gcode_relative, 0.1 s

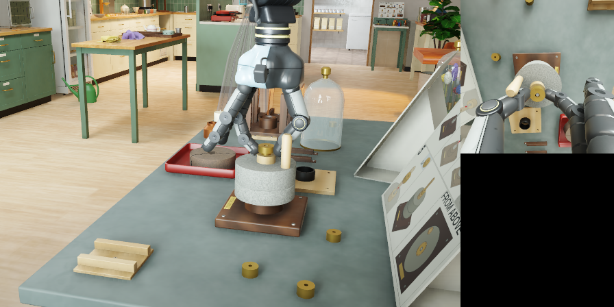R 691 18 939, -1 -1 -100, -94 34 0, 23, tips 0 -24 176, 30 101 175, 0 22 178, -30 95 176. Camera 588 -851 1190, 4 95 -30, 100 -4 2

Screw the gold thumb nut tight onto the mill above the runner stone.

G91 G1 X0.1 Y-0.3 Z0.1 A0.1 B0.0 C-5.2 S7.7
